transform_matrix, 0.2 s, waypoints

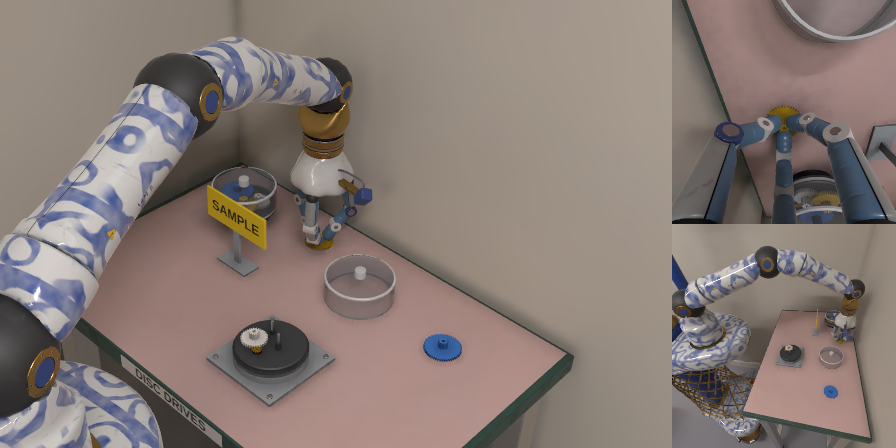R 674 94 19, -1 0 -100, -74 67 1, 7, tips 0 -11 146, 10 6 146, -10 6 146. Base. Camera -305 -636 939, 65 47 -59, 60 -80 3
matrix: -0.673 -0.739 -0.006 0.674 -0.739 0.673 0.003 0.094 0.001 0.007 -1.000 0.019; gripper: 0.007; thumb: 0.000 -0.011 0.146; index: 0.010 0.006 0.146; middle: -0.010 0.006 0.146
base: 0.000 0.000 0.000

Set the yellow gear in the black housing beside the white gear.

matrix: -0.673 -0.739 -0.006 0.674 -0.739 0.673 0.003 0.094 0.001 0.006 -1.000 0.019; gripper: 0.000; thumb: 0.000 -0.006 0.144; index: 0.004 0.002 0.142; middle: -0.003 0.002 0.142
